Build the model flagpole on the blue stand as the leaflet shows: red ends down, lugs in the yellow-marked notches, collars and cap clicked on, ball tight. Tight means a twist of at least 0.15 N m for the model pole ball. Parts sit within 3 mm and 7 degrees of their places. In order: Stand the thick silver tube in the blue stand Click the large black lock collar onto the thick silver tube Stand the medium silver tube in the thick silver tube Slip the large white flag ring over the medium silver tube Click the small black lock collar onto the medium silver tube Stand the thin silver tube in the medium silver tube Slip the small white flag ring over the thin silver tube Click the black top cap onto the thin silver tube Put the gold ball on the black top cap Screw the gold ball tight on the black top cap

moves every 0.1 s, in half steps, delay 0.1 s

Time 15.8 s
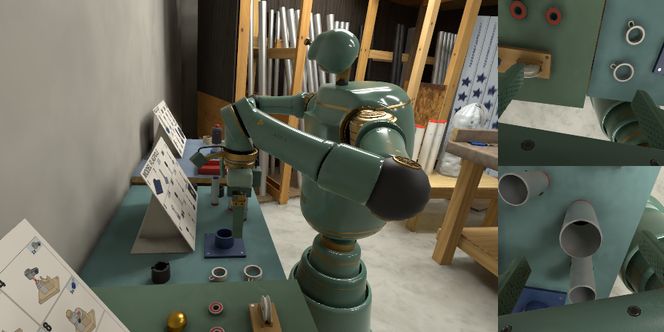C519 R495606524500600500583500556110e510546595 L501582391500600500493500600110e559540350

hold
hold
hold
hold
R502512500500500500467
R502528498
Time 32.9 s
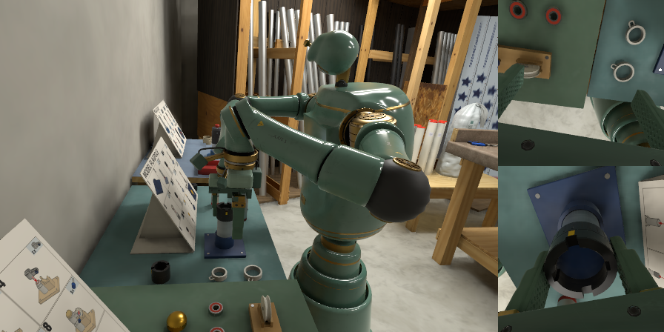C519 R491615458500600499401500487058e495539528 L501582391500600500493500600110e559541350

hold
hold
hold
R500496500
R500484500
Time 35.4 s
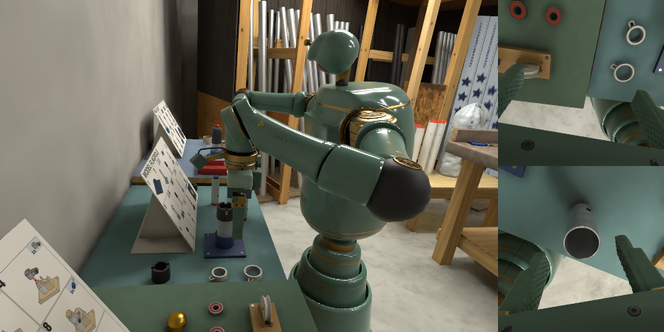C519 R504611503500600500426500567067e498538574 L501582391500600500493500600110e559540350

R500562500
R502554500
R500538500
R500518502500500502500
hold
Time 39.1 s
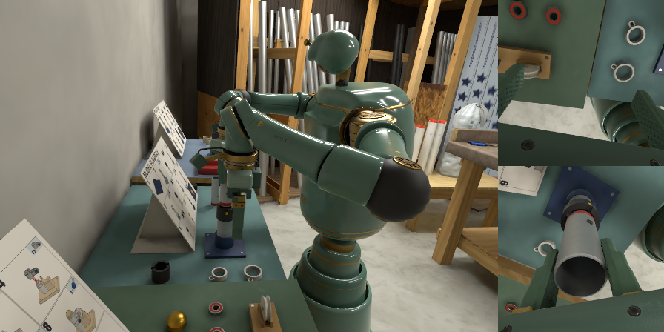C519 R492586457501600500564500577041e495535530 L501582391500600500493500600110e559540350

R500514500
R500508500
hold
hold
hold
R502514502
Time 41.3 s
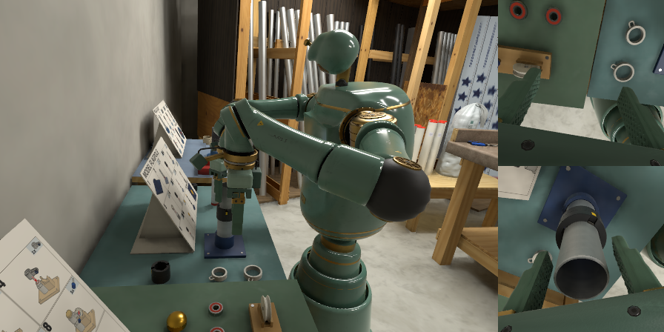C519 R492600457501600499564500577062e495544530 L501582391500600500493500600079e559540350

R498440504 L515546533500538500500
R493430514 L518560541500562500500
R472452547 L520566545500576500500
R450484580 L518566547502584500500
R442506597 L518566549502586500500
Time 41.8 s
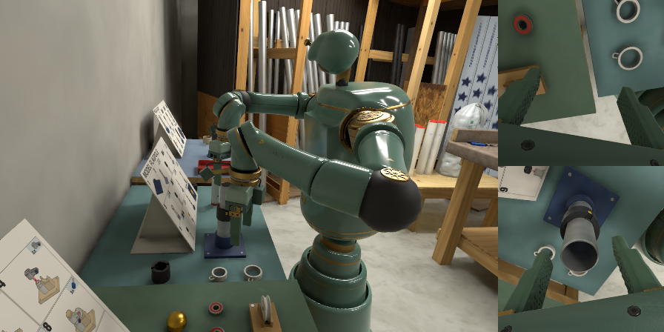C519 R490587460500600499564500577062e494535534 L504594399500600500527500596079e557546351

R445516600e498512592 L520566549500586502500
R459520600e502516588 L520566545500588502500
R471520605 L520568545502590500500
R481518605 L520568545502588500500
R491518604 L520568545500586500500
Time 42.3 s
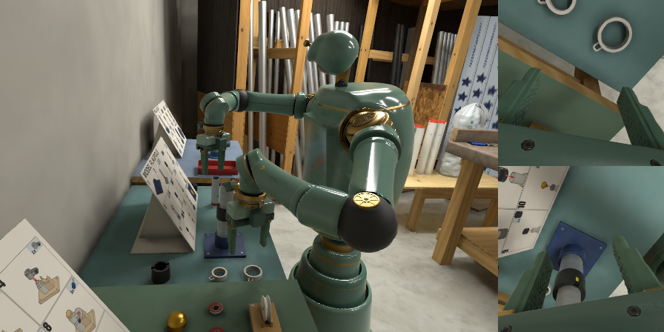C519 R476591488500600499564501577062e494537559 L509614412500600500592500539079e553558355

R499518600 L518570543500580502500
R502518598 L516568537500570502500
R506516590 L511556525500544500500
R508512580 L505540514502520500500
R507510560 L504520506
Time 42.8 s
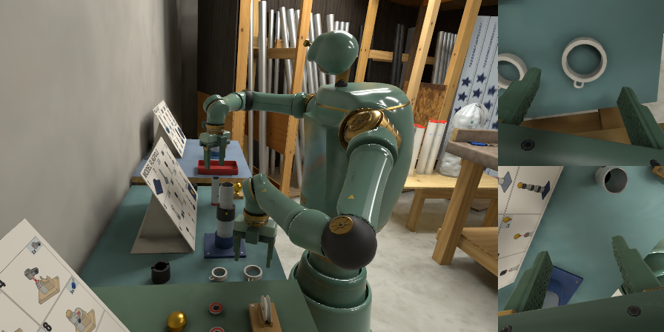C519 R475595515500600499564501577062e502539583 L513632422500600499597499475079e550571361

R506506542 L502504500
R503504520
R502500506
hold
hold
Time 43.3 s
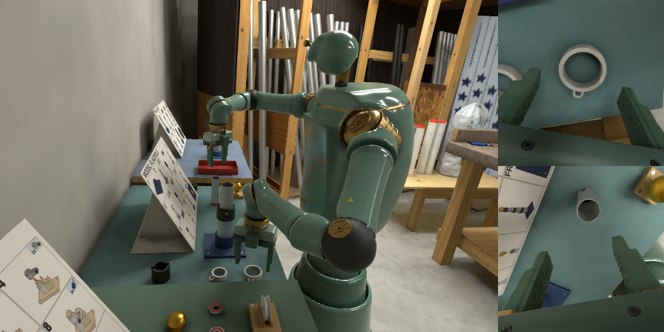C519 R476597525500600500564500577062e507540591 L513634423500600500596500472079e551572361

L502510504498508500500
L504520508500516500500
R500500500 L504528510500522500500
L504532510500524500500
L504528506500516500500
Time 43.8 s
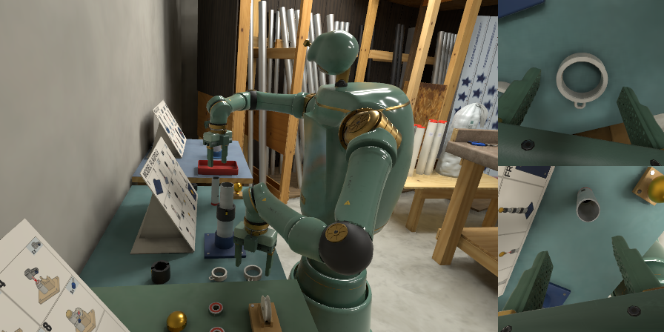C519 R476597525500600500564500577062e507540591 L514639424500600500592499461079e551575363

L502520502
L502510500
hold
L500500500
L500500500
L500500500500500502460
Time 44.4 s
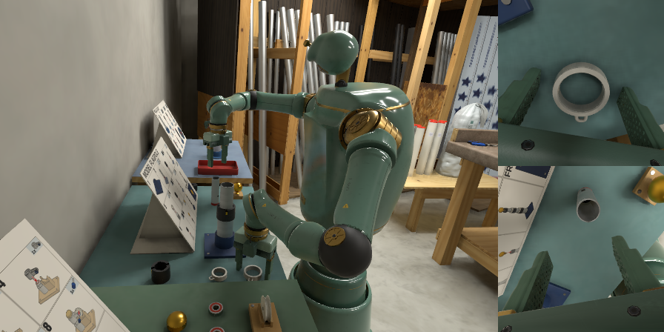C519 R476597525500600500564500577062e507540591 L514643425500600499590499456079e551577364

L500498500500500502460
L502498500500500500460
L502498500500500500490
L500496500500500500490
L500482500500500500490
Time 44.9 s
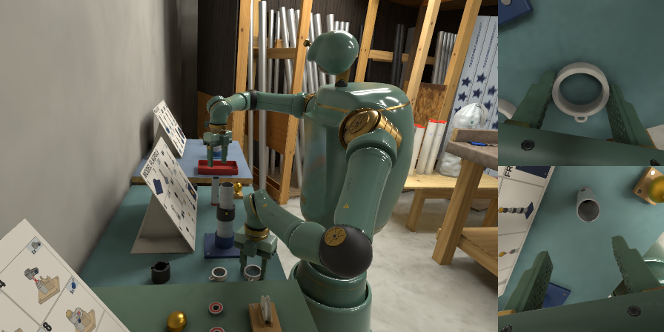C519 R476597525500600500564500577062e507540591 L514643425500600500590500456052e551577364

L500460500500496500500
L500432500500480500500
L500408500500458498500
L498398504500434498500
L496400506500418498500
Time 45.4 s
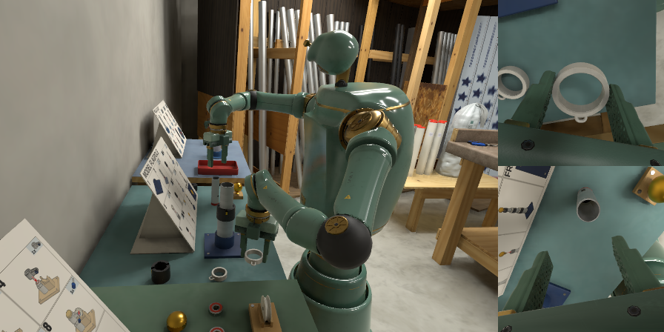C519 R476597525500600500564500577062e507540591 L514629425499600500596501471052e549571362

L494400510500410498500
L491400514500408498500
L489404518498408498500
L485404523500408498500
L479408529500410498500
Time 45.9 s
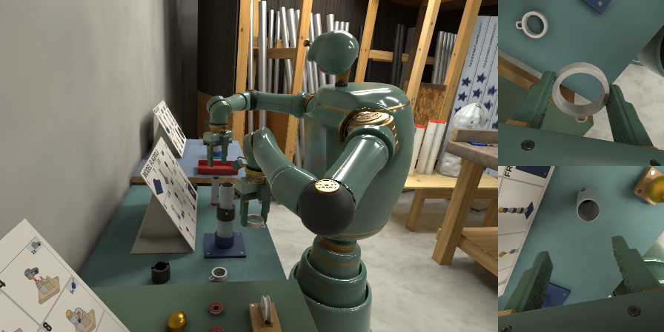C519 R476597525500600500564500577062e507540591 L512600428499600500583501556052e538555361

L474412537500408498500
L468420549500408500500
L461432560500408500500e442430553
L455448568500408500500e441442565
L449462574500410500500
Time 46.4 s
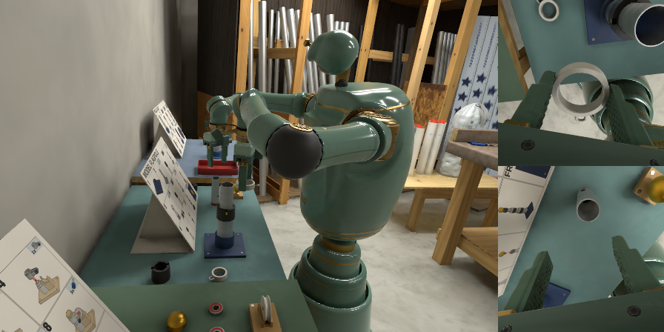C519 R476597525500600500564500577062e507540591 L503580441500600500512500599052e524534371

L449480576500422502500
L451498572502436502500
L468518547502462502500
L487530519502484502500
L498522504
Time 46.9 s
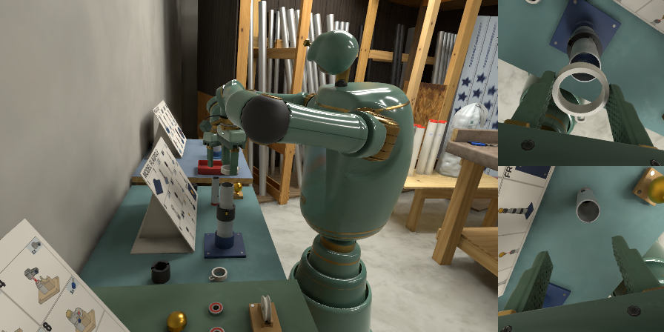C519 R476597525500600500564500577062e507540591 L492578457500600499458501591052e512525388

L500508502
hold
L502500500
L502502498
L500514498
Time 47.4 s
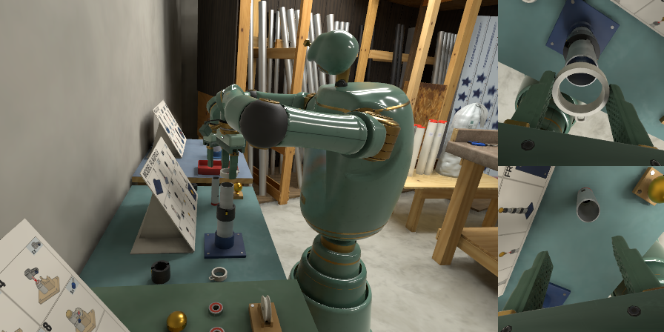C519 R476597525500600500564500577062e507540591 L492581457500600500457500590052e511527388

L496528498
L496534498
L498532498
L500524500
L500518500e498522502
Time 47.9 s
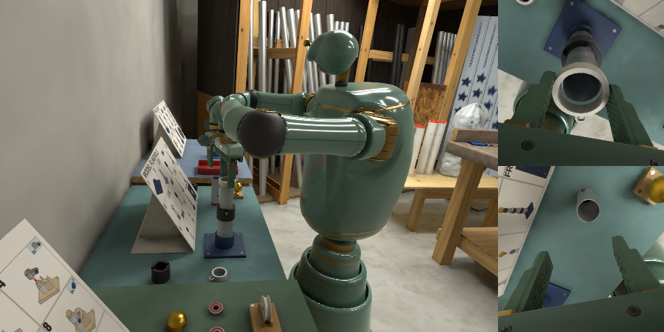C519 R476597525500600500564500577062e507540591 L491588457500600500457500590052e511531388

L502510500
hold
hold
hold
hold
L500514500
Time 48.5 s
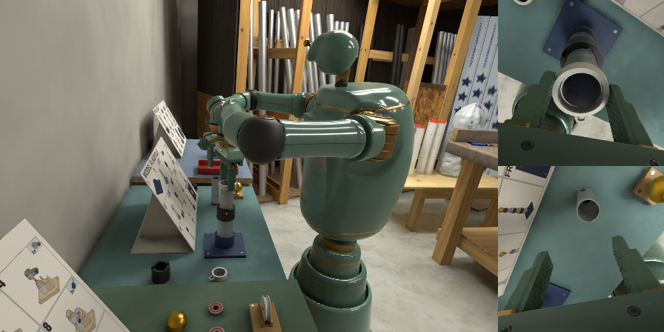C519 R476597525500600500564500577062e507540591 L491590457500600500457500590052e511534388

L500530500
L502544500
L502552500
L502550500
L502542500
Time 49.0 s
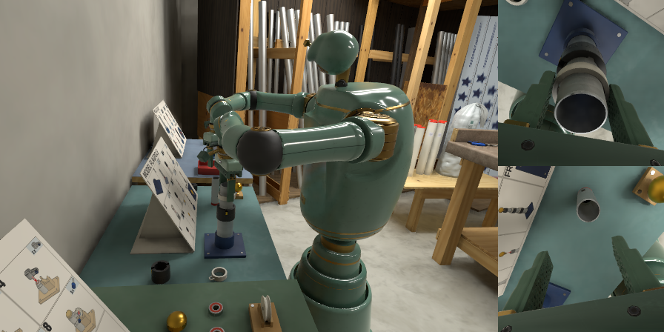C519 R476597525500600500564500577062e507540591 L491600457500600500457500590052e511540388

L500532500
L500522500
L502512500
hold
hold
